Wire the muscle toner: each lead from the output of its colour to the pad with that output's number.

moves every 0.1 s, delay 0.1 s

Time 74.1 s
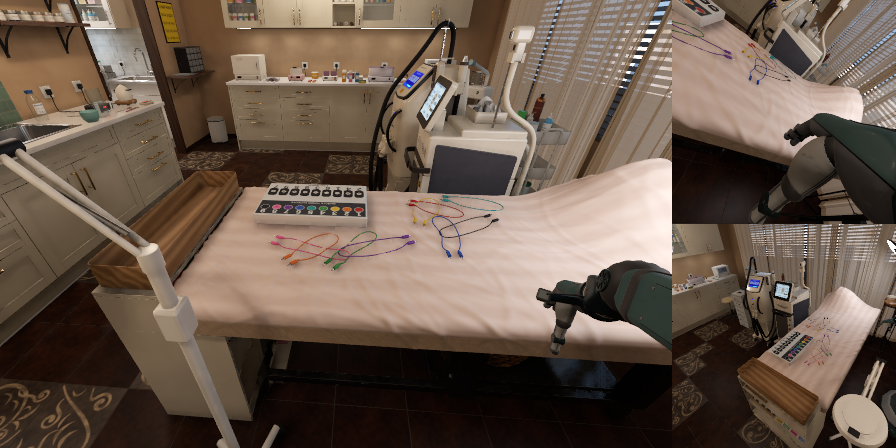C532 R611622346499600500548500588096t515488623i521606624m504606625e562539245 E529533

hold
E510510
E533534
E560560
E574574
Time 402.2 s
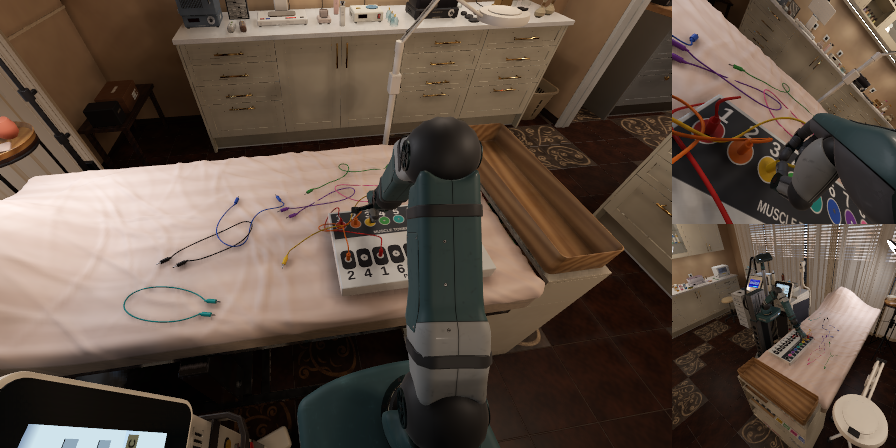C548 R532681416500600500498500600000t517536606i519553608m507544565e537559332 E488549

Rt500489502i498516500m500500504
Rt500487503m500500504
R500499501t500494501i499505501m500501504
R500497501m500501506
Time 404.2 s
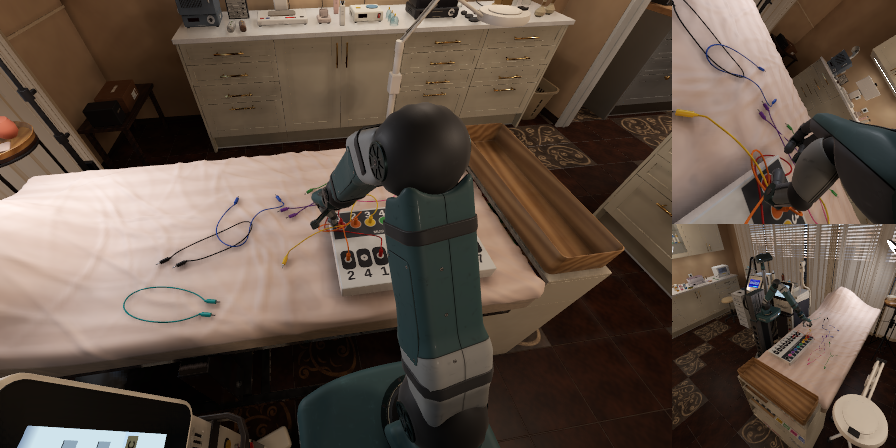C548 R494663398517598512444500583017t517525607i517569608m506544574e523546314 E488549

R454502479504483496500
R455509479504483496500
R459518481504485497500
R470533486503489498500
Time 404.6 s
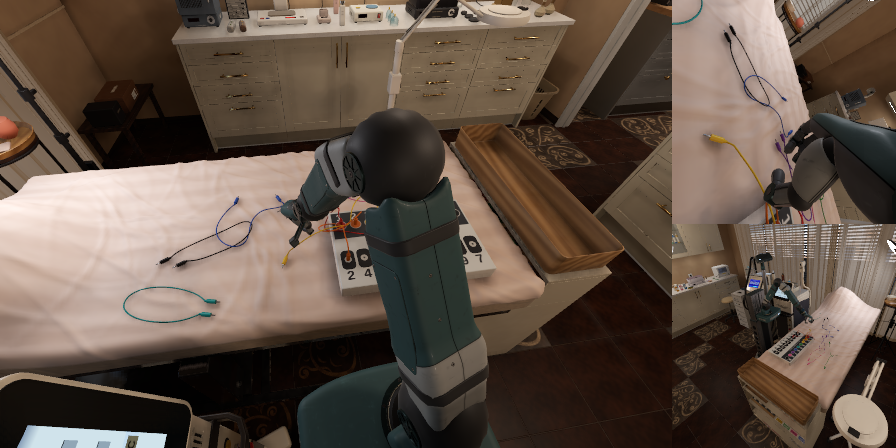C548 R475665389519596522424500565017t517525607i517569608m506544574e516546311 E488549

R482545491502493499500
R489547495501496499500
R493541496
R495531497501498500500
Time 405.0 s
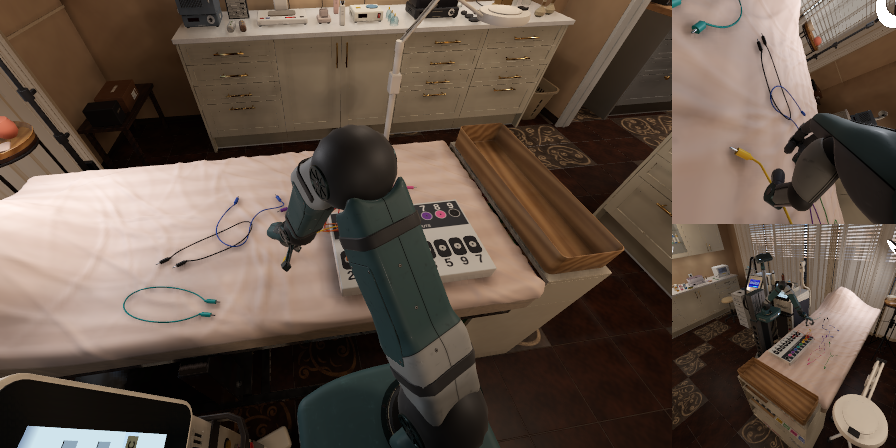C548 R466682385519594528417500555017t517525607i517569608m506544574e507556319 E488549

R497523498
R498512499
hold
R500500500
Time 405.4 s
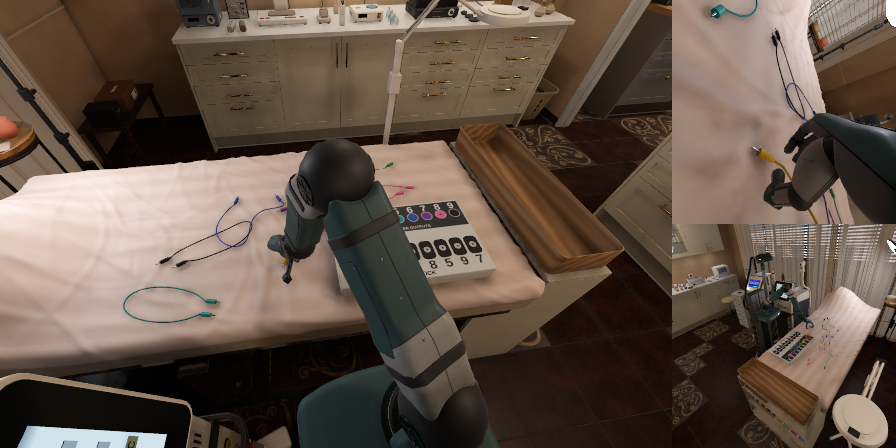C548 R464692385518594529416500554017t517525607i517569608m506544574e503562324 E488549

hold
R500500500500499500500
R499502500502497499500
R498504499504495498500
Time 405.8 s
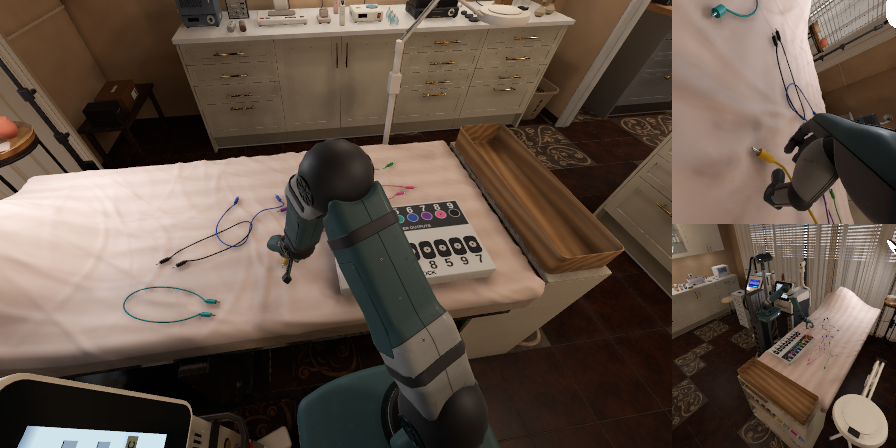C548 R464692385518594530415500553017t517525607i517569608m506544574e502563324 E488549

R498506499505493497500
R497506500506492496500
R497506500506492496500
R498506499506493497500
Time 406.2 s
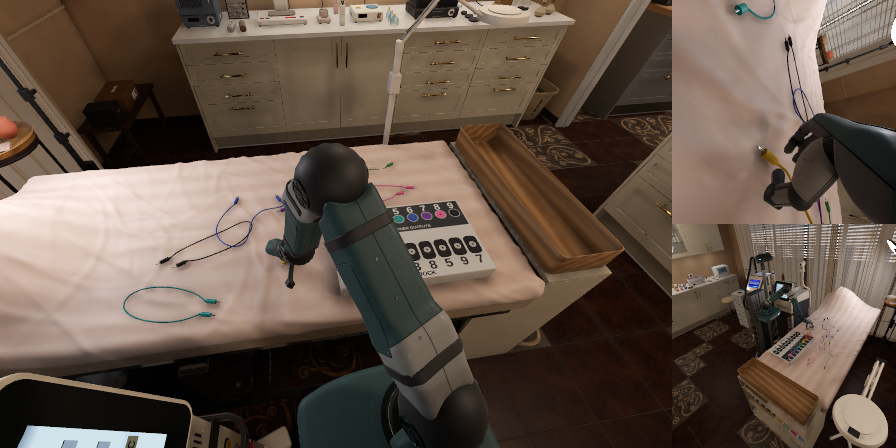C548 R463694385519590539410500544017t517525607i517569608m506544574e501565325 E488549

R498508499505495498500
R498510499504496499500
R499511500502498499500
R500509500
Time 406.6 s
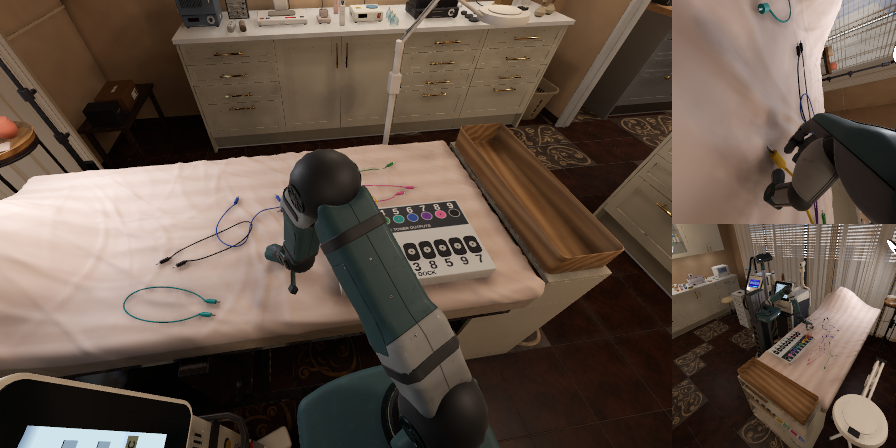C548 R462698385519587546407500537017t517525607i517569608m506544574e499568326 E488549

R501505500
hold
R500501500
hold
Rt500505500i500495500
hold
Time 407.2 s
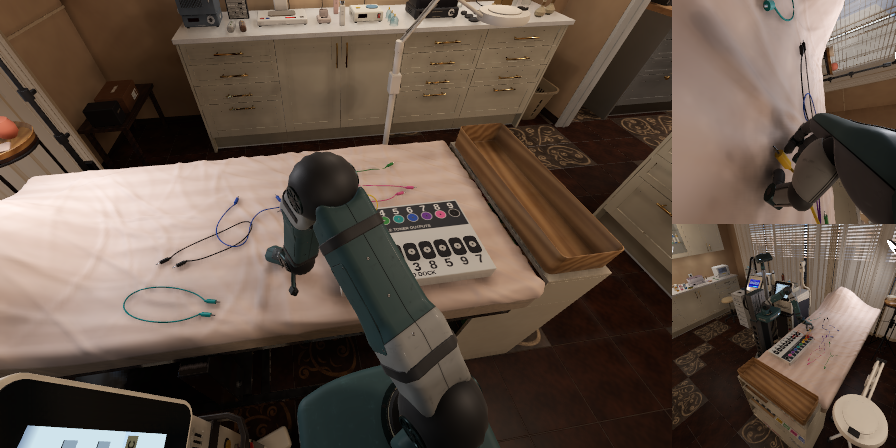C548 R462700385519587546407500537016t517525607i517569608m506544574e498570328 E488549

Ri501495500
Ri501495500
hold
Rt500502500i500496501
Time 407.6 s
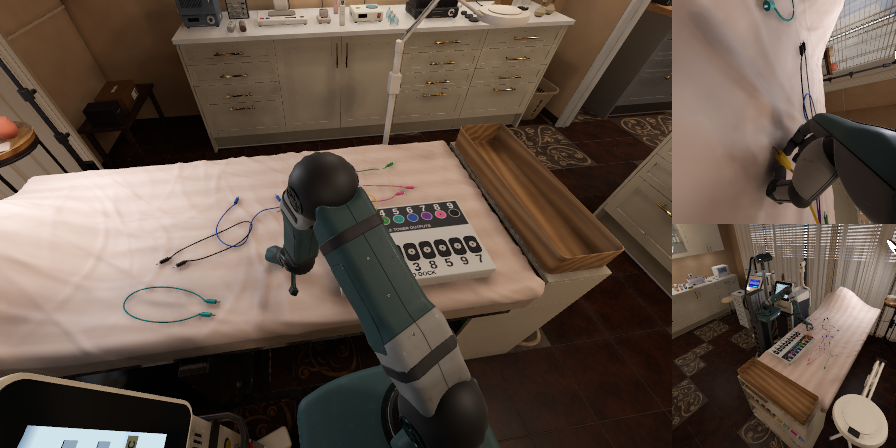C548 R462700385519587546407500537008t517530607i518562607m506544574e498570328 E488549

Rt500503500i500496501
Ri500496501
Rt501503500i501495500
R501501500t501503500i501495500
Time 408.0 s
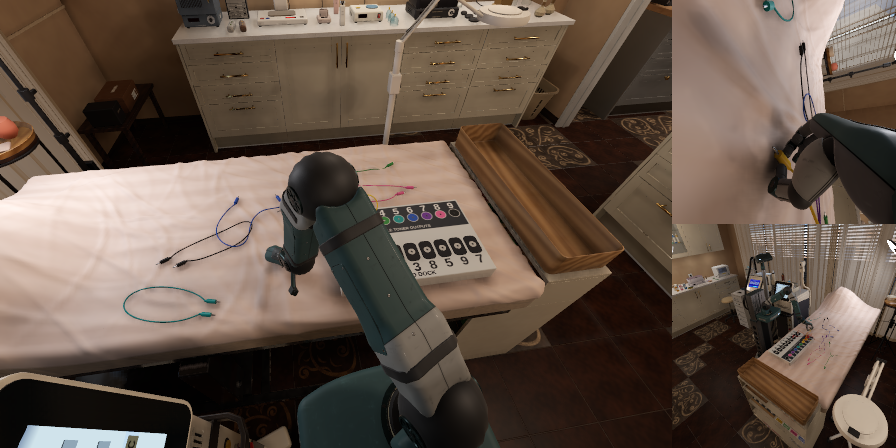C548 R462700385519587546407500537004t517533607i518559608m506544574e498570328 E488549

Rt500499500i500499500
Rt500502498i500497498m500500499
Rt501506496i501495496m500500497
Rt501508496i501493496
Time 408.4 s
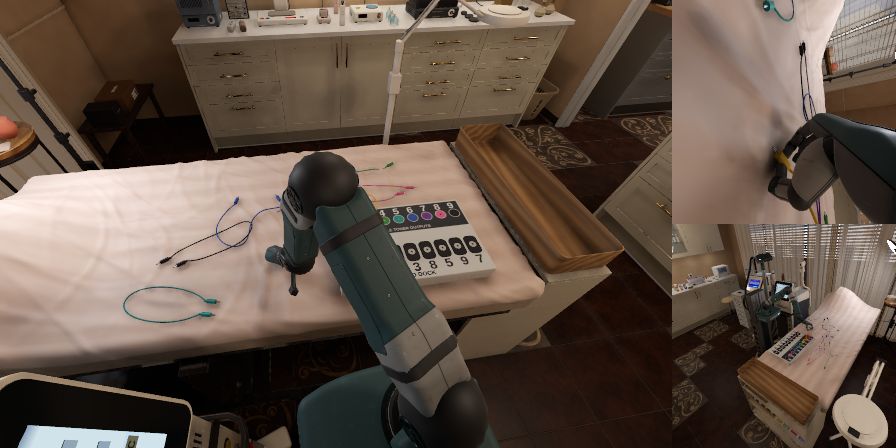C548 R462700385519587546407500537002t517534606i519557607m506544573e498570327 E488549

Rt501505498i501495498m500500497
Rt500503499i500496499m500500497
Rt500502500m500500497
Rt500503499i501496499m500500497
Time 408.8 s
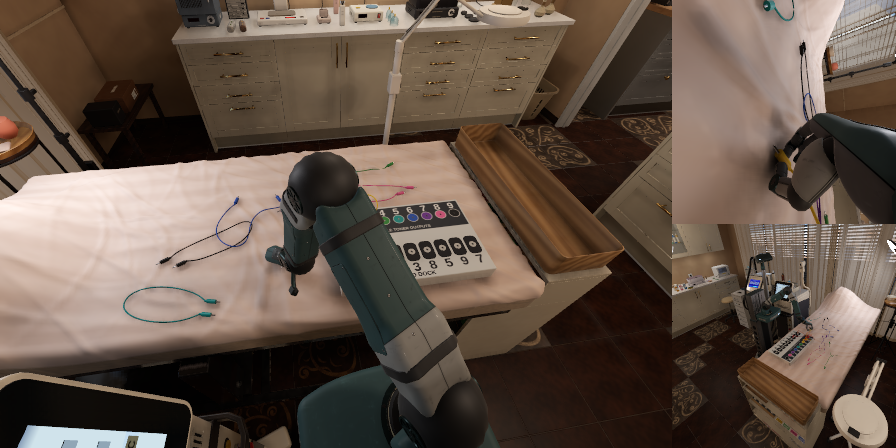C548 R462700385519587546407500537001t518534606i519557607m507544570e498570328 E488549

Rt500504498i501495498m500500497
Rt500505498i501494498m500500497
Rt500506497i501493497m500500497
Rm500500497
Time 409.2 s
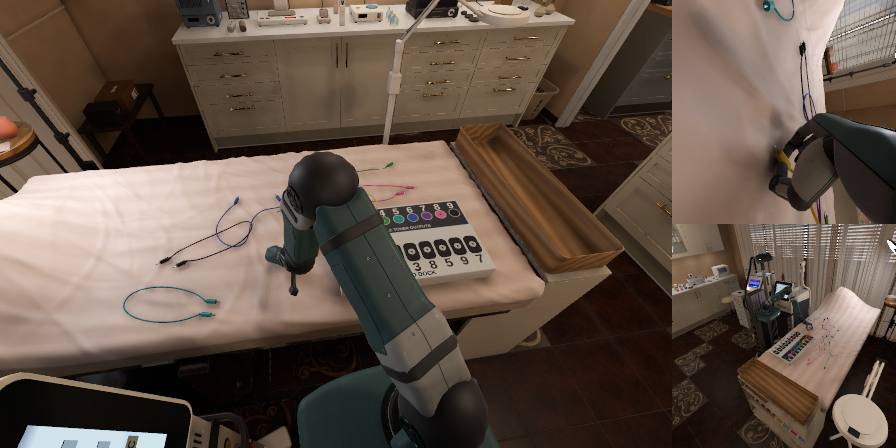C548 R462700385519587546407500537001t518534606i519557607m507544566e498570327 E488549

Rt501507497i502492496
Rt501508497m500501498
hold
hold
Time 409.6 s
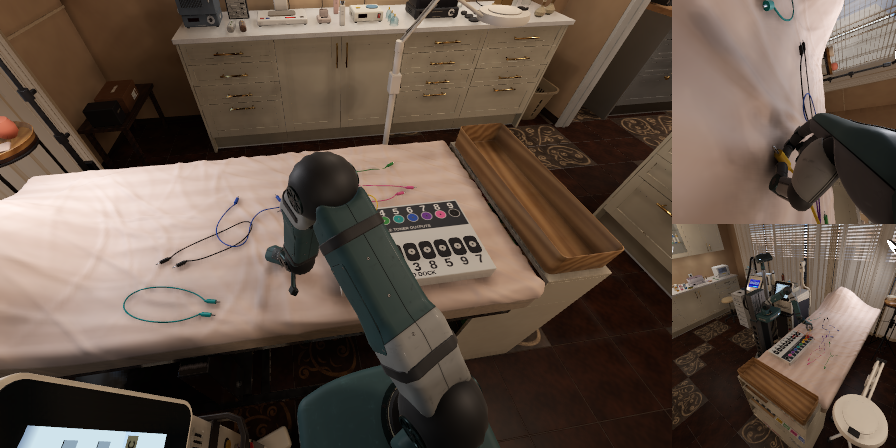C548 R462700385519587546407500537001t517535606i520557607m507545563e498570327 E488549

R498500500497503501500
R496499501494506503500
R493497502491508504500t501505498i500494497
R492496502490510505500t500503499i499496498
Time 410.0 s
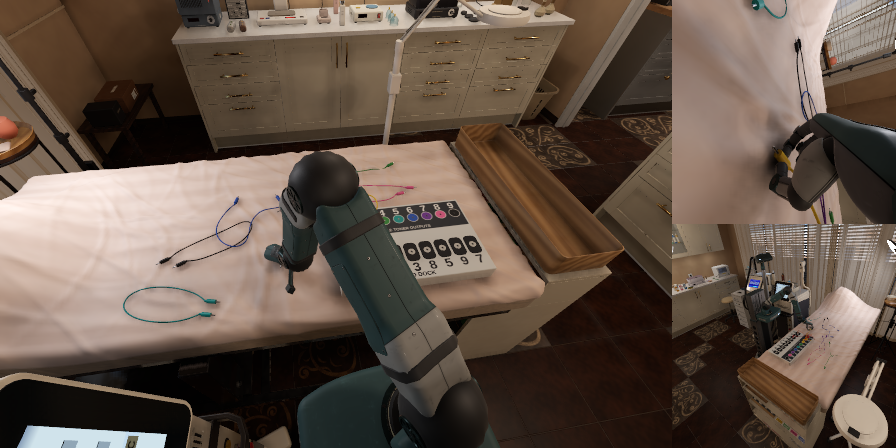C548 R461699385518590540410500543001t517535606i520557608m507545563e498569327 E488549

R492495502489512506500t501502499m500500501
R492496501489513506500i500497499m500499502
R492496501491512507500
R492496501491513507500m500499502
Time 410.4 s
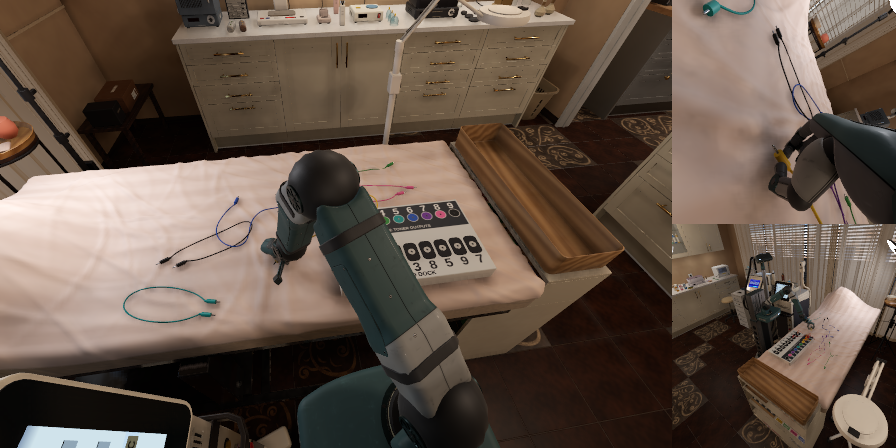C548 R457698385516596522419500558002t518534606i518557608m507545564e498568326 E488549

R492496501492513507500
R493497501492513508500
R493499501493514508500
R493501501493514508500
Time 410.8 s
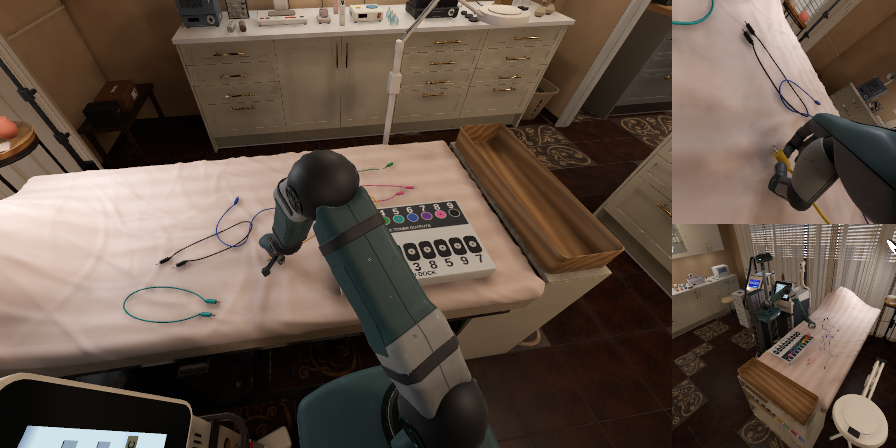C548 R454697385507599507432500573001t518534606i518557608m507544565e498568326 E488549

R493502501493513508500
R493503501494513509500
R493503501495514509500
R493504501495513509500
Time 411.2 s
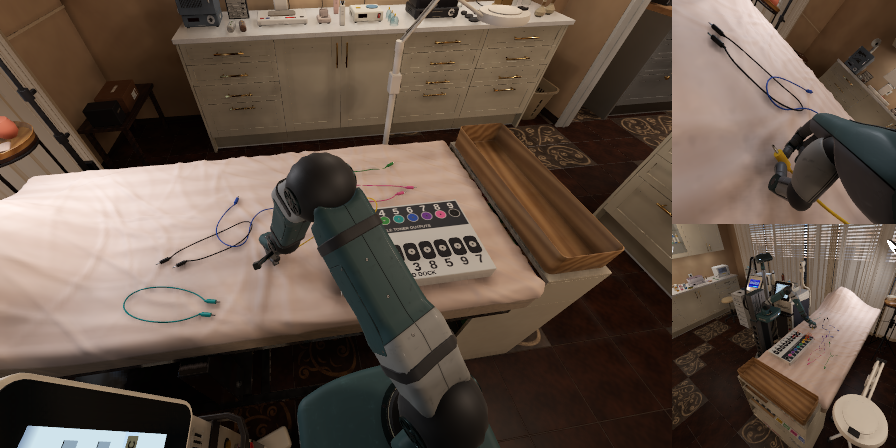C548 R450698385493600496451500587001t518534606i518557608m507544565e497570327 E488549

R493504501495513510500
R493504500496513510500
R493504500497513511500
R494504501497512510500
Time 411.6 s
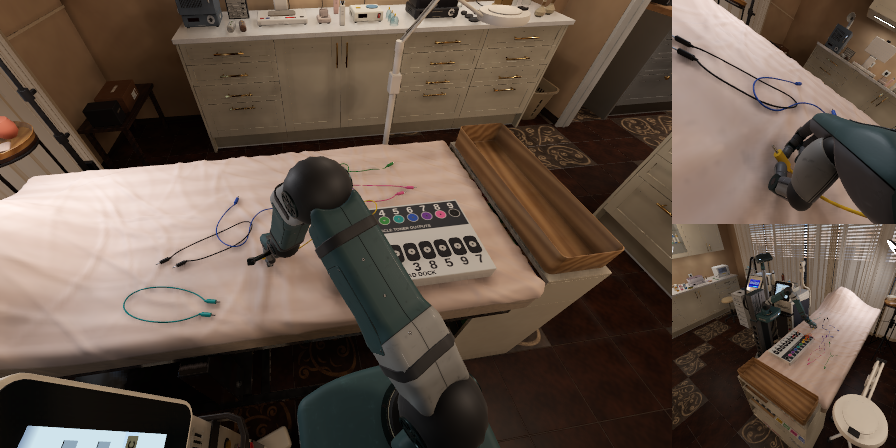C548 R446699385479598493466500594001t518534606i518557608m507544565e496572328 E488549

R495503501497510509500t499502499i501496497m500500501
R496503500498507507500
R497502500
R499501500500501501500
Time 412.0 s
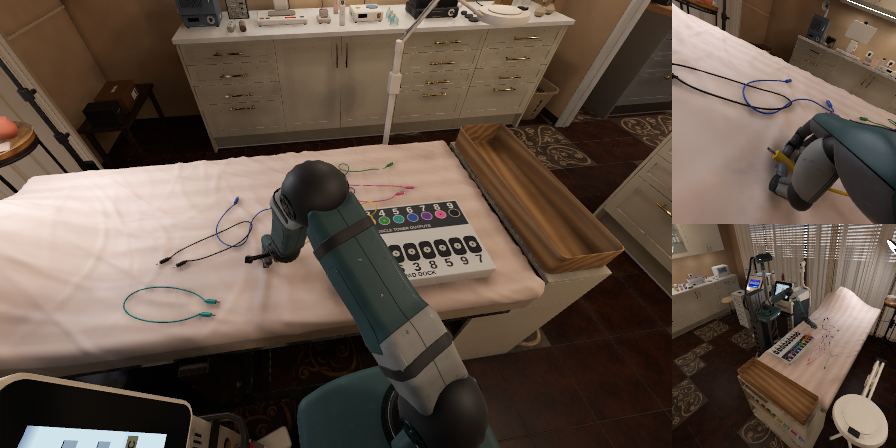C548 R444701385467594493479500598001t517534606i519557607m507544566e495574329 E488549

Rt500502500
hold
Ri500497499
Rt500501500i500499500
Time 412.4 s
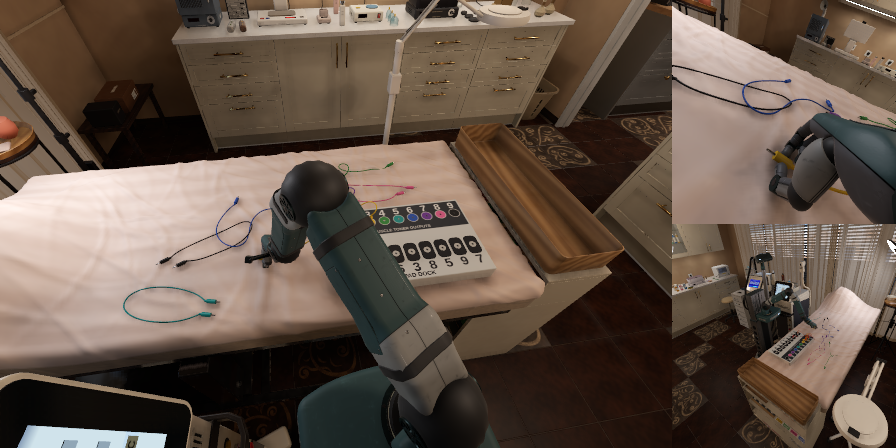C548 R444700385467594493479500598001t517534606i519557607m507544566e495574329 E488549

Rt500499499i500501500
Rt500496501i500503500
Rt500495501i500505499
Rt500492501i499509499m500500504
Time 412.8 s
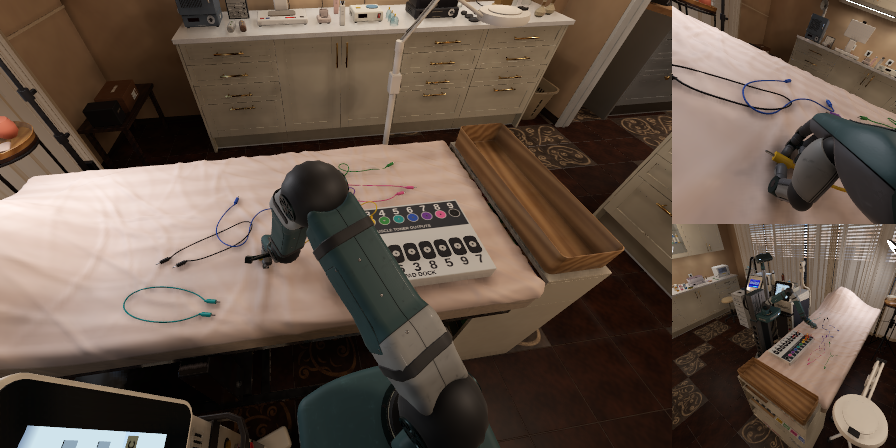C548 R444701385467594493479500598005t517531606i518560607m507544566e495574329 E488549

Rt500492501i499507500m500500506
Rt500493501m500500506
Rt500496500m500500504
hold
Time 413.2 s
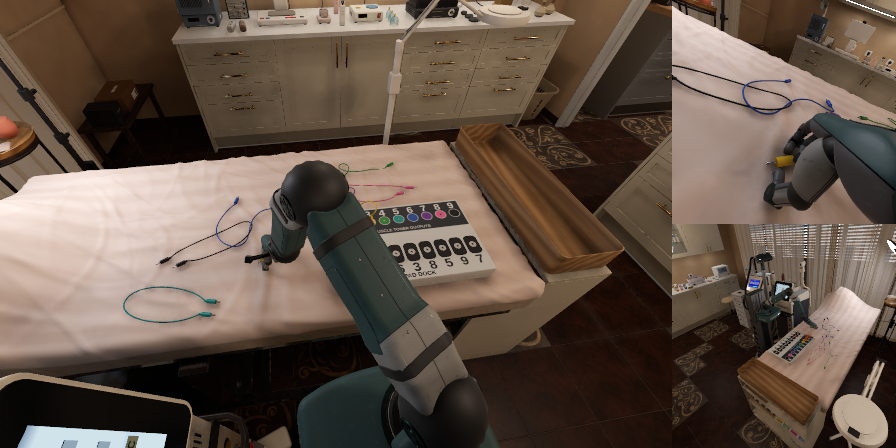C548 R444700385467594493479500598016t517524607i518567607m507544572e495574329 E488549

hold
Rm500500501
Rt499500500
R501500501t499503500i500496500
R503500503500501500500t500504500
R504500506t500504500i500495500
R503501504500501500500t500504500i500495500
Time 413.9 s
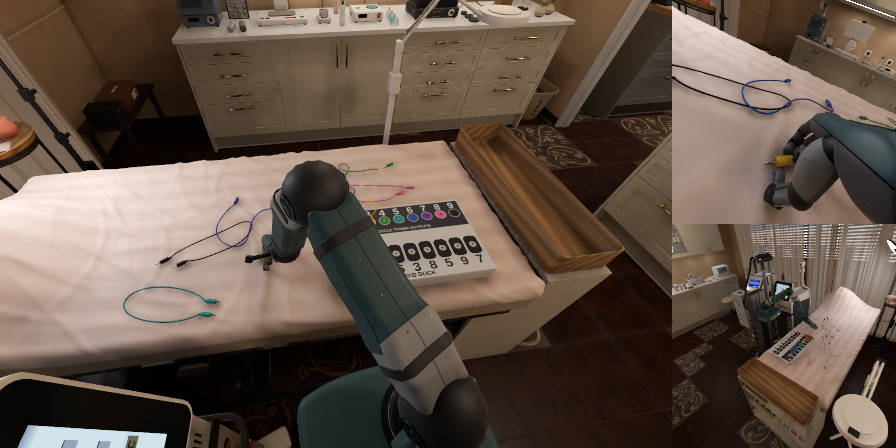C548 R444701386467594493480500598013t517526606i518564607m507544574e495574329 E488549

Rt500504500
Ri500500501
R500500501t500504500i500501500
Rt500504500
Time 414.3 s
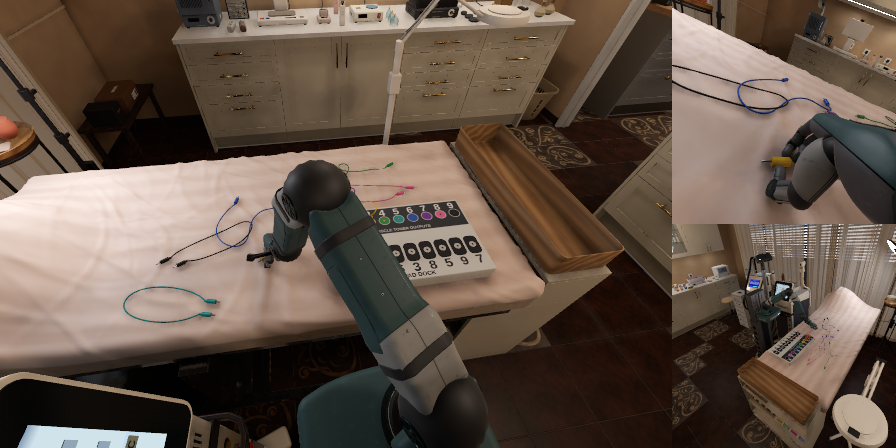C548 R445701387467594493481500598007t518530606i518560608m507544574e495574329 E488549

Rt500504500i500501500
Rt500504500
Rt500504500
Rt500501499i500497499
